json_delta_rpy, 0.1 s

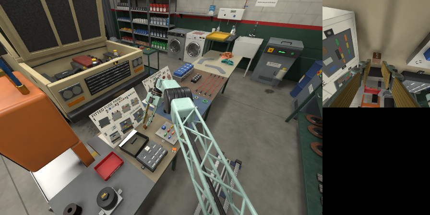R 551 790 63, -64 -3 -77, 5 -100 0, 36. Camera 47 260 872, 60 44 -67, 59 -80 0

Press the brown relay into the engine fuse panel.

{"arm": {"position": {"x": -0.1, "y": 0.1, "z": 0.0}}}
